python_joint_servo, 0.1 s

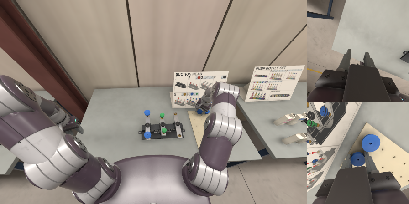R joints 26 53 22 65 0 40 22, 502 -403 30, 0 0 -100, -74 -67 0, 40. L joints 44 14 13 118 0 35 -26, 297 413 189, -1 0 -100, 30 -96 0, 40. Torso joints 763. Base. Camera 18 -4 784, 63 -3 -78, -5 -100 0
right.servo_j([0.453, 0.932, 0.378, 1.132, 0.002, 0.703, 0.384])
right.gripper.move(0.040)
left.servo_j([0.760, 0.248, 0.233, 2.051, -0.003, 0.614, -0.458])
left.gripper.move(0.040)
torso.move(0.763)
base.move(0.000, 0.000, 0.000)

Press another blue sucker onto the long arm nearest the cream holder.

right.servo_j([0.453, 0.932, 0.378, 1.131, 0.001, 0.704, 0.384])
right.gripper.move(0.033)
